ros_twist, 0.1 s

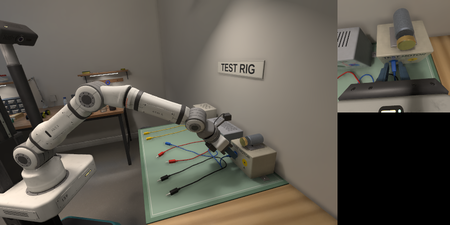R 881 104 58, 60 24 -76, 37 -93 0, 26. Camera 760 -465 442, -19 92 -33, 98 17 -9

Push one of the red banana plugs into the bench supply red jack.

twist: {linear: {x: 0.000, y: 0.000, z: 0.000}, angular: {x: 0.00, y: 0.00, z: 0.00}}
gripper: {position: 0.028}
